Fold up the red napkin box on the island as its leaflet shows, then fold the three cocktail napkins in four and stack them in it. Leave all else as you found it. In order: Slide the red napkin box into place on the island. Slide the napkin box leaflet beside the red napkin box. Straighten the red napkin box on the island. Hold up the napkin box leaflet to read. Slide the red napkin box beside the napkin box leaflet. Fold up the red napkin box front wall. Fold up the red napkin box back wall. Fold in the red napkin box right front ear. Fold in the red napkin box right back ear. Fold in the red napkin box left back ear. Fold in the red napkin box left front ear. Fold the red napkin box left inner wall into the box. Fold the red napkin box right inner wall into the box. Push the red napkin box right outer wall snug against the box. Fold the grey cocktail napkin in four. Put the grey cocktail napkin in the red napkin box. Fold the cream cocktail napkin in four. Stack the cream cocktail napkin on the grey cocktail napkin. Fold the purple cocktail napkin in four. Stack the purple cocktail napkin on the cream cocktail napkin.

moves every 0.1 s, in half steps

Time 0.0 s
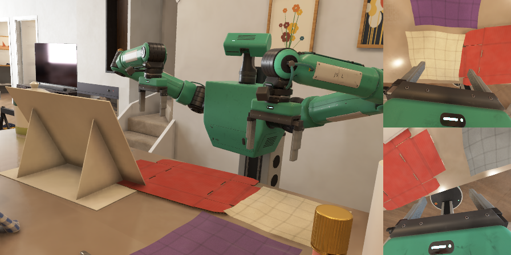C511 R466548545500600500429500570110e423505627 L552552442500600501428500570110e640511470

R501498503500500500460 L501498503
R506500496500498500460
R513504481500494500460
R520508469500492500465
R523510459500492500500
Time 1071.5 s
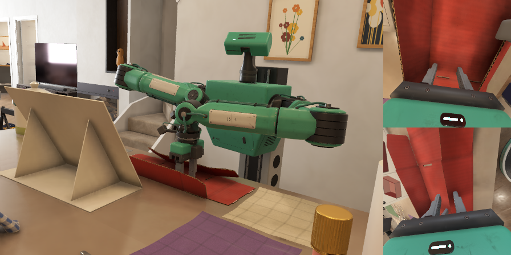C511 R492580513473589462552546571032e434517589 L500590483500600500560500580050e589535458

R508488513512500491513
R511484517515500488500e501490504
R512484519518500485519
R513486522520500486500
R517492525520500486500
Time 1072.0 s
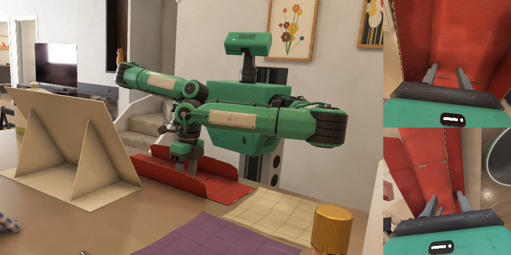C511 R495576517482595476556530577050e434516590 L500590483500600500560500580050e589535458

R518492532521500484500
R516488538521500484486
R506482538514498490500
R494480534506498496484
R488482534501498498500
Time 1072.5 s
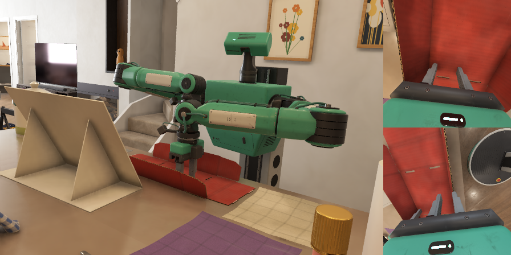C511 R498572526492599489558514580022e432516593 L500590483500600500560500580050e589535458

R485482535500498500487
R485486537500496500500
R484490539500496500492
R483494543
R482496545502498501500
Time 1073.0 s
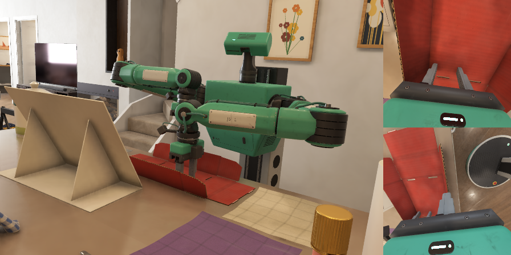C511 R494569536492599488556514582000e427515602 L500590483500600500560500580050e589535458

R481500546
R479504546500498500500
R477510547500498500500e478506550
R476516544501496498500e483508547
R475522540
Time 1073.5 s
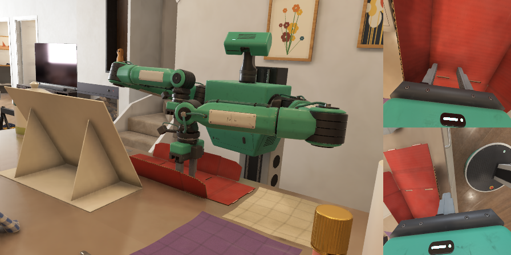C511 R488570549493599488554514583000e421516615 L500590483500600500560500580050e589535458

R475528536502498501500
R472532526502498501500
R469534515500498500500
R467528497500498500500
R468520482500496500500
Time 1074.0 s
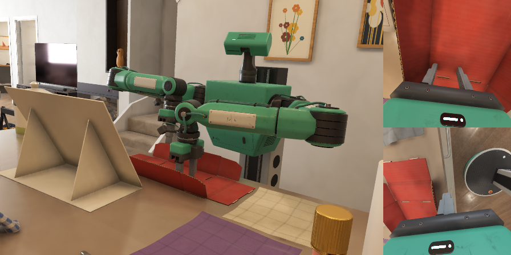C511 R481578554493599488552514584000e417523624 L500590483500600500560500580050e589535458

R471512475
R472506471500498500500
R473500469
R475500470500498500500
R479500469500496500500
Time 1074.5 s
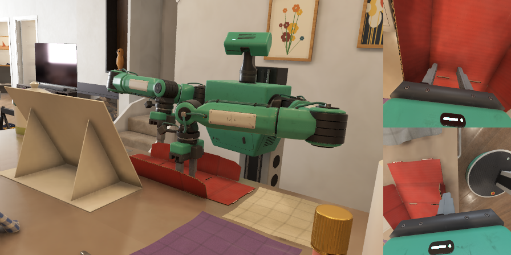C511 R474579547494599488550513585000e417525623 L500590483500600500560500580050e589535458

R484500467
R490500462499498502500
R496502463499498502500
R501502462500496500500
R506502464
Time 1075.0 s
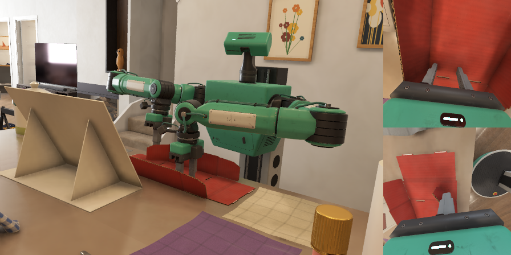C511 R472580537494599488548513587000e419526617 L500590483500600500560500580050e589535458

R510500467500498500500e511494468
R513500469e511492470
R517500470498498499500
R522500474
R523500478
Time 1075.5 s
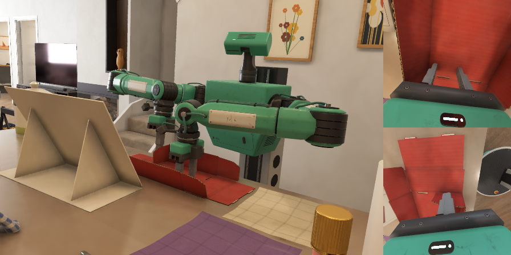C511 R476580529494599488546513588000e422525609 L500590483500600500560500580050e589535458

R525500483
R526500486
R525500490
R524500492
R523500495
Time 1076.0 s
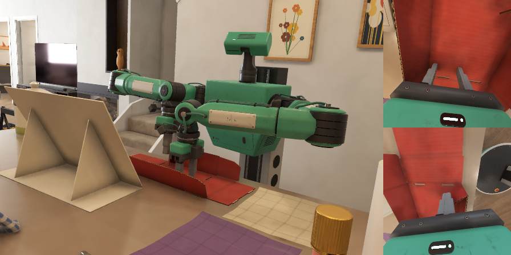C511 R482580526494599488546514588000e425524602 L500590483500600500560500580050e589535458

R514500496
hold
hold
hold
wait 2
R498502499
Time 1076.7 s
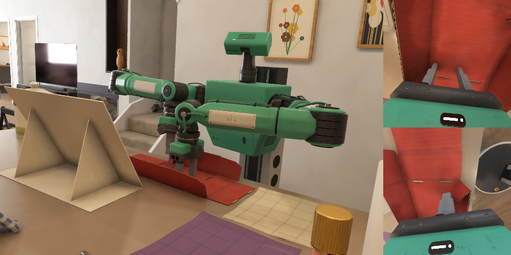C511 R484579526494599488546514588000e425524601 L500590483500600500560500580050e589535458

hold
R498502499
hold
hold
R487498502502488501500
R477492505502476501500
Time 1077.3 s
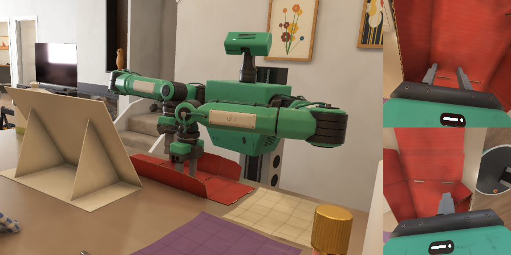C511 R482579526494599488541513590000e425524601 L500590483500600500560500580050e589535458

R469486508504470501500
R468482508504470501500
R465476502502470501500
R465472498502472501500
R460468492504472501500
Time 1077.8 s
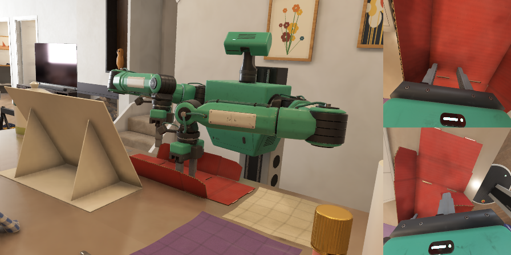C511 R474573526497599489515511598000e422524607 L500590483500600500560500580050e589535458

R460470488504472499500
R454474479504470501500
R450480474504470501500
R446486466504470501500
R448494462502472501500
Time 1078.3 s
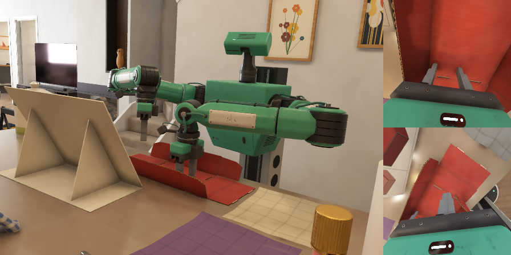C511 R461567519499600492487508599000e422523607 L500590483500600500560500580050e589535458

R448500460502472501500e509500482
R447504458504472501500
R448504456504472501500
R448506454502470501500
R452508457501470503500
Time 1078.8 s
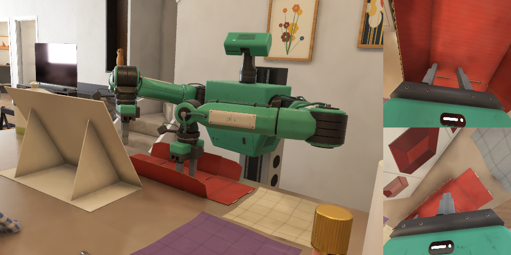C511 R447568508500600495461505592000e425525601 L500590483500600500560500580050e589535458

R454510456501470503500
R459518460502472501500
R466530464502472501500
R478540477503470503500
R491544490503470503500
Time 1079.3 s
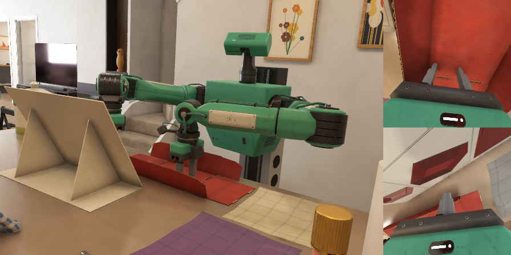C511 R439575499500600498438502578000e429529593 L500590483500600500560500580050e589535458

R508534507502472501500
R519524524502472501500
R523510531502470501500
R523504531502474501500
R522502533502484501500
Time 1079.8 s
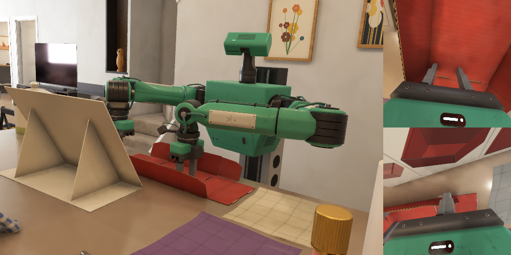C511 R444580506500600499420500560000e427531596 L500590483500600500560500580050e589535458

R521502531
R522500527
R527500525
R531500520
R533500514
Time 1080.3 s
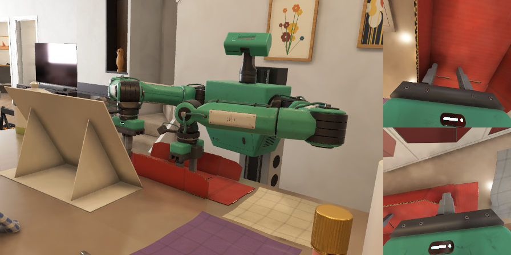C511 R451580512499600499420500560000e424531601 L500590483500600500560500580050e589535458

R535498508
R535500504
R534500499
R534500495
R531500490
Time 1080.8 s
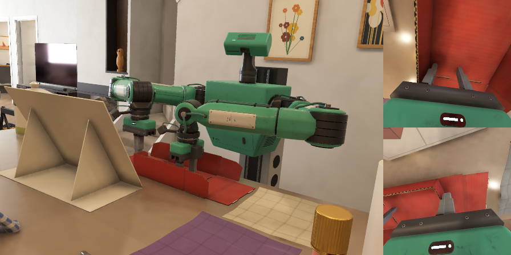C511 R460580512499600500420500560000e426531598 L500590483500600500560500580050e589535458

R528500487
R525500483
R524500481
R520502480
R516502478
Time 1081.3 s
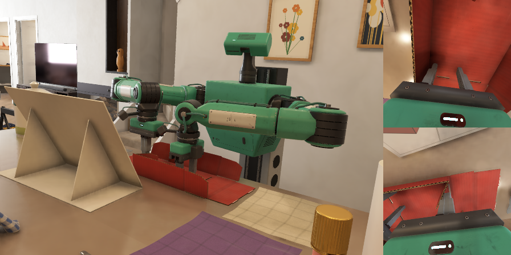C511 R467580508499600500420500560000e429531593 L500590483500600500560500580050e589535458

R513502477
R512500479
R507500487
hold
hold
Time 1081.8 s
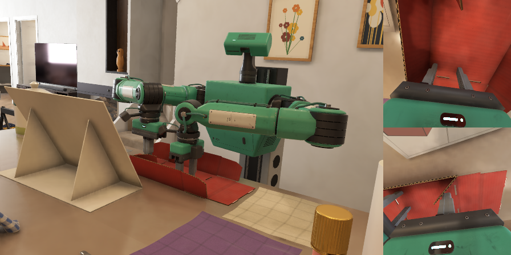C511 R469580504499600500420500560000e432531589 L500590483500600500560500580050e589535458

R493494508501498498500
R486488514e490492517
R484482520e489486519
R487478523
R493474525
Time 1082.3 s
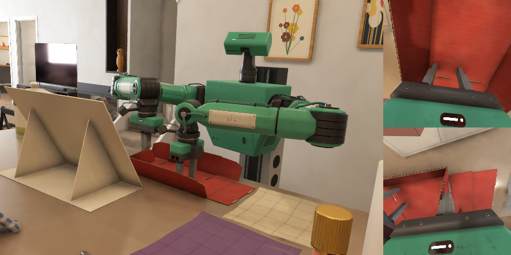C511 R466576509500600500419500559000e429528593 L500590483500600500560500580050e589535458

R501468526
R513466524
R525470520500500500512
R537486515
R545500512501498498517
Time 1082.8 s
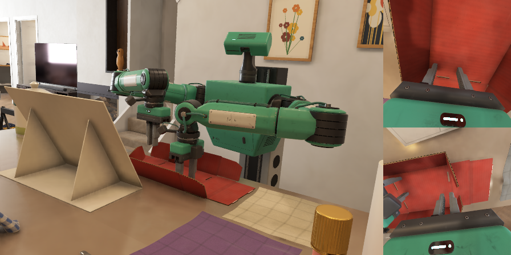C511 R472569514500600500419500559022e428525595 L500590483500600500560500580050e589535458

R544516507
R539528503500500500515
R528538504
R516544503
R508546503
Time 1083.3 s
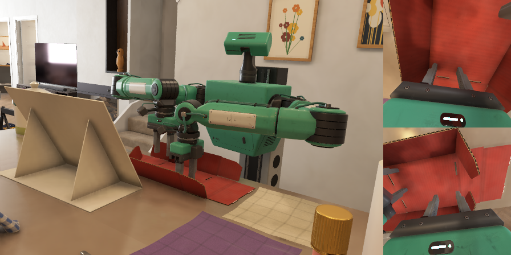C511 R480578515500600500419500558044e429528593 L500590483500600500560500580050e589535458

R504544501
R502542501
R500538500
R498532499
R498526499
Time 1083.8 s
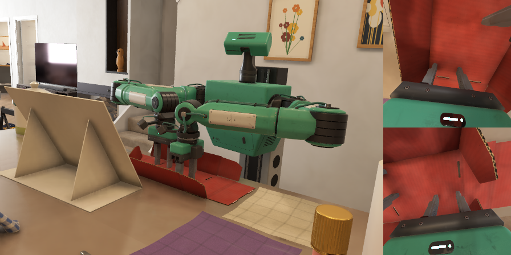C511 R481588515500600500419500558044e429534592 L500590483500600500560500580050e589535458

R498516499
hold
hold
hold
R499504502
R499510502
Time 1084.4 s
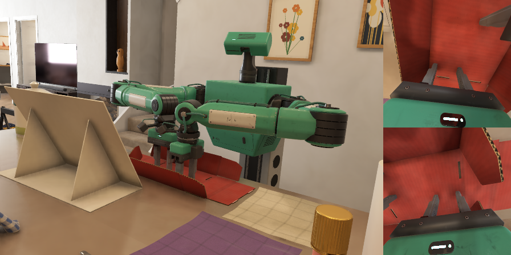C511 R481590515500600500419500558044e429535592 L500590483500600500560500580050e589535458

R498516499
R498522499
R498524499
R498526499
hold
L501534503
hold
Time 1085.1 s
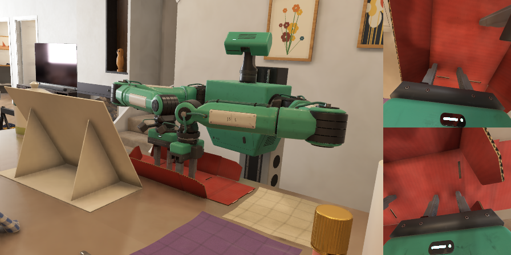C511 R481590515500600500419500558044e429535592 L500590483500600500560500580050e589535458

R498528499 L499496497
R498530499 L501488496501498498500
L503478497500498500486
L506470500500500500500
L504462499502494501479
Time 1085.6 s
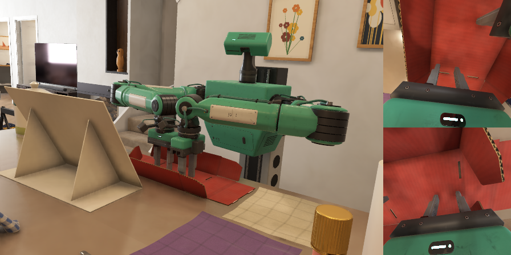C511 R481590515500600500419500558044e429535592 L501585483501600501559499581027e590533458

L501462496504482501500
L502460488504476499488
L504460482504472499500
L502460475504472499491e510478501
L501464468506472500500
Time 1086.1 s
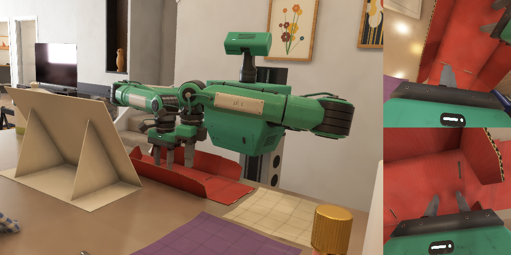C511 R481590515500600500419500558044e429535592 L502574478500600505539496592000e592529458

L500466460506472502500
L502470454504472501500
L501476449504472499500
L501482445504472499500
L501492443504472499500
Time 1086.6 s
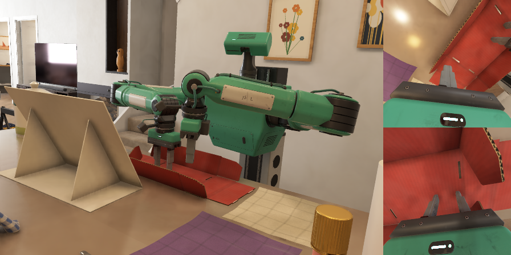C511 R481590515500600500419500558044e429535592 L503568465497600509513491599000e595527459

L502498441504472501500
L501510443504472501500
L500520447504472501500
L497532454504472499500
L496540464506472500500e501516498
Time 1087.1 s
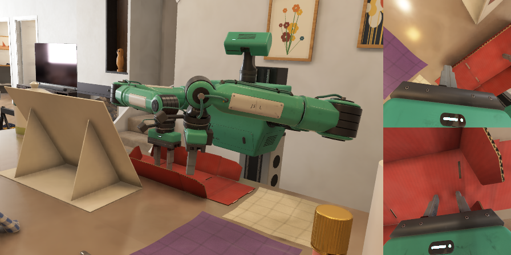C511 R481590515500600500419500558044e429535592 L503573451494599513487487598000e597530458

L499542485506472502500e511516498
L509534505504472501500e518512498
L516524521504474501500
L518514528504472501500
L521504531504472499500
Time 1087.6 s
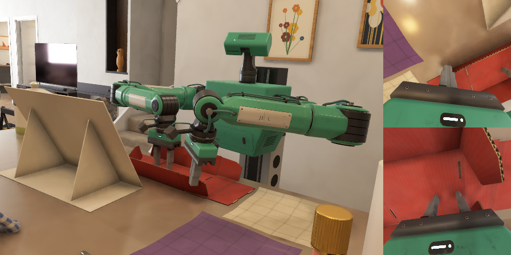C511 R481590515500600500419500558044e429535592 L506579454489598514463483591000e603533458

L521502531506472500500
L522502529506472500500
L522502529506472500500
L516500531506472500500
L511500534506474500500
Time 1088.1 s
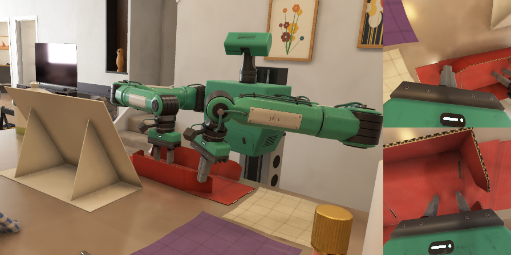C511 R481590515500600500419500558044e429535592 L512579462485598516440478577000e611534458

L504500536504474499500
L501500534504472499500e510492501
L497500533506472500500
L492500533506472502500
L489500532504478501500
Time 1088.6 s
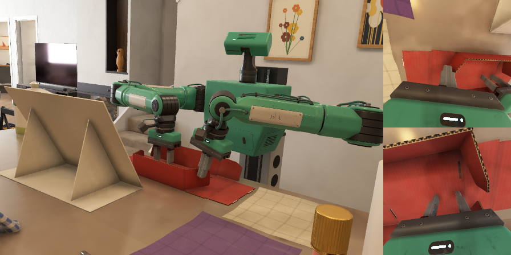C511 R481590515500600500419500558044e429535592 L511579471480597515423475559000e614533458

L483500530
L480500527
L479500524
L478500520
L477500517
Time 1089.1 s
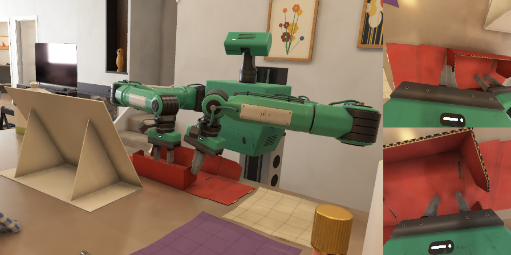C511 R481590515500600500419500558044e429535592 L506579477480597515422475557000e609533458

L474500514
L473500511
L474502508
L475502506
L482500504
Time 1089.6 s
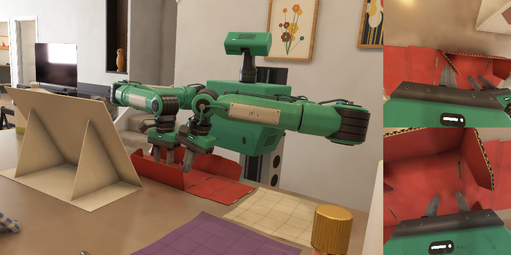C511 R481590515500600500419500558044e429535592 L500579480480597516422475557000e602532458

L491500501
hold
hold
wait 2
L498502499
L497504497
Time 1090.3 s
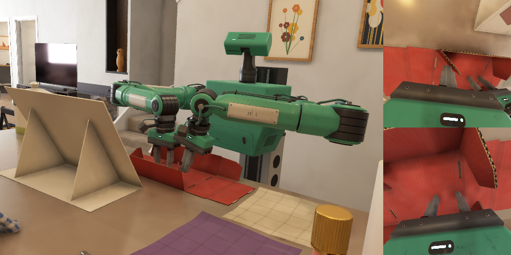C511 R481590515500600500419500558044e429535592 L499579480480597516422474557000e601532458

hold
hold
hold
L511496500
L524490498
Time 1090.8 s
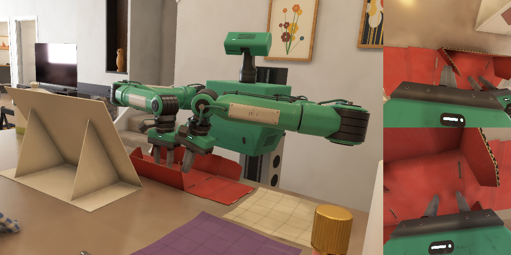C511 R481590515500600500419500558044e429535592 L501579479480597515422475557000e602532458

L531484496e533488501
L533480497
L533474501
L537470505
L539468510
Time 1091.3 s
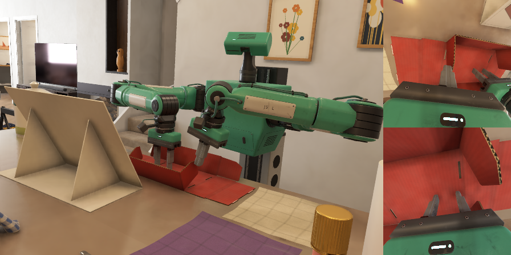C511 R481590515500600500419500558044e429535592 L510573479480597515422474557000e611530458

L543468515
L547476523
L551482531
L552490538
L553498542
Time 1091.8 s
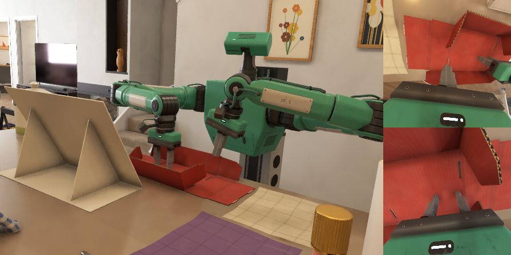C511 R481590515500600500419500558044e429535592 L524567487479597515422474557000e623529460

L554502545
L553504547e549500511
L552506546
L549506547
L545510546
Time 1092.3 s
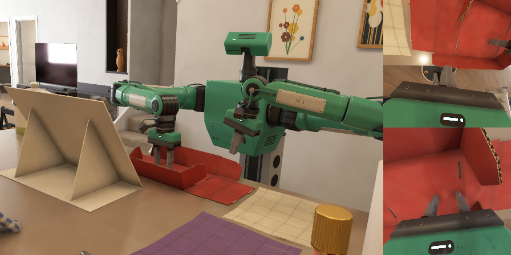C511 R481590515500600500419500558044e429535592 L538569500479597515422474557000e635530463

L540518542
L532530535
L521538524
L504542508
L488538492
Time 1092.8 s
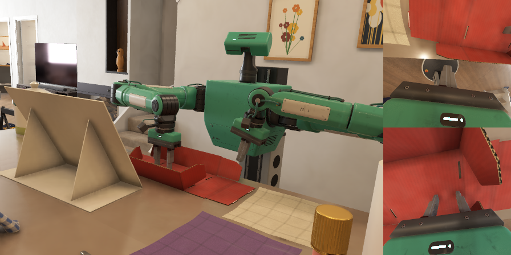C511 R481590515500600500419500558044e429535592 L543578506480597516422474557000e640534465

L478522477
L475510470
L476504466e489494496
L476502466
L473498469
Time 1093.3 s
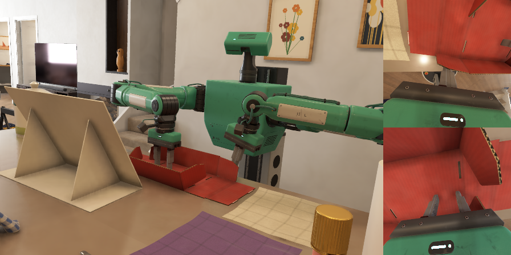C511 R481590515500600500419500558044e429535592 L537580498480597516422474557000e637534464

L471500473
L468500478
L464500483
L462500487
L462500493
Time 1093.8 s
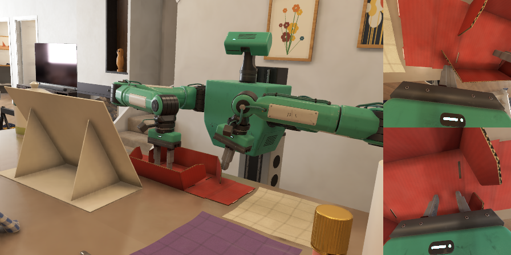C511 R481590515500600500419500558044e429535592 L529580493480597516422475557000e630534461

L462500499
L463500504
L465500509
L468500512
L471498515
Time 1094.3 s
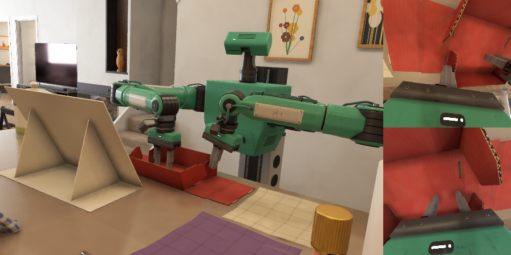C511 R481590515500600500419500558044e429535592 L520580495480597516422475557000e620533459

L472498520
L476500521e472492496
L481500523e475492498
L485500524e480496497
L487502523e482496498
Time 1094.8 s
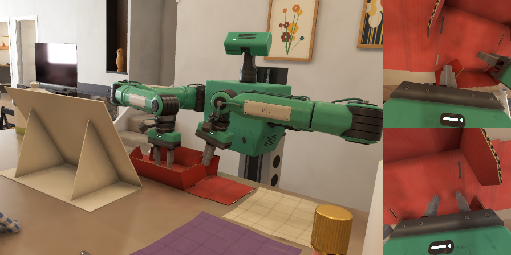C511 R481590515500600500419500558044e429535592 L515580500480597516422474557000e612531458

L491502514
L496500505
hold
hold
hold
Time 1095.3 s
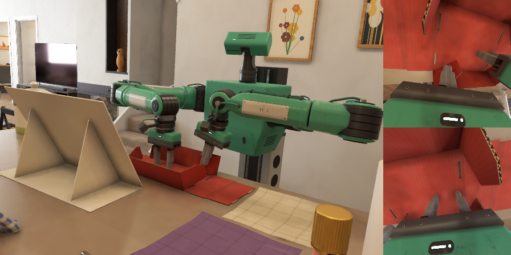C511 R481590515500600500419500558044e429535592 L514580501480597516422474557000e611531458

L501498496
L505496493
L506494489
L506494489
L507494487
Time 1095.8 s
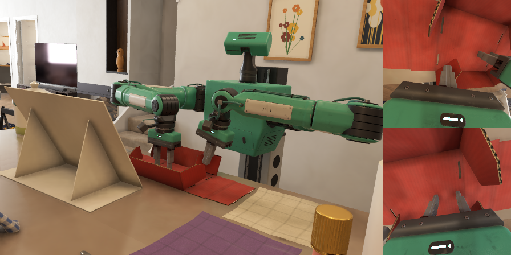C511 R481590515500600500419500558044e429535592 L516579499480597516422474557000e613531458

L508494488
L507492487
L505490487
L503488486
L503488484
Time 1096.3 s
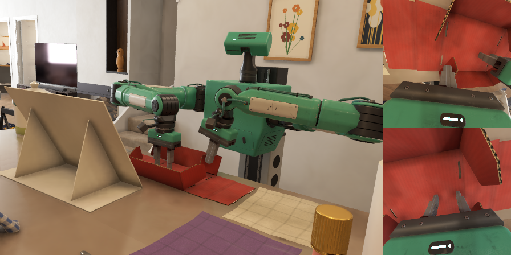C511 R481590515500600500419500558044e429535592 L518576496480597516422474557000e616531459

L502486484
L500484483
L500484483
L500484481
L499484478499500497500
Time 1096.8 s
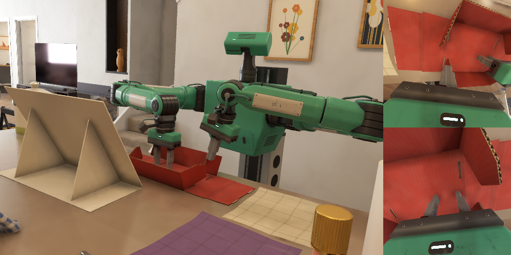C511 R481590515500600500419500558044e429535592 L518572491480597516422475557000e618530459

L499482478495500496500
L502482475494500494500
L508484471494500494510
L513488469496500494500
L518490468496500494509
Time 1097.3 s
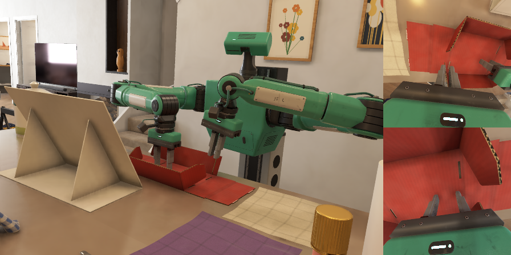C511 R481590515500600500419500558044e429535592 L521568483485598511421481558018e618528459

L524494468496500492500
L527500467496500492509e518494504
L532504465494500494500
L536506464494500494509
L540512465496500494500
